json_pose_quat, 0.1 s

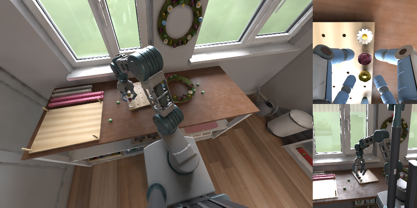R 550 250 865, 1 0 -100, 61 79 1, 62, tips 0 -40 157, 40 0 158, 0 40 157, -40 0 158. Base. Camera 10 148 1490, 56 -12 -82, -21 -98 0
{"arm": {"position": [0.550, 0.250, 0.865], "rotation": [0.005, 0.323, 0.946, 0.004], "gripper": 0.062, "thumb": [0.000, -0.040, 0.157], "index": [0.040, 0.000, 0.158], "middle": [0.000, 0.040, 0.157], "ring": [-0.040, 0.000, 0.158]}, "base": [0.000, 0.000, 0.000]}

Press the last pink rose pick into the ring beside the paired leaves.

{"arm": {"position": [0.551, 0.249, 0.863], "gripper": 0.056, "thumb": [0.000, -0.036, 0.157], "index": [0.035, 0.000, 0.158], "middle": [0.000, 0.035, 0.157], "ring": [-0.035, 0.000, 0.158]}}
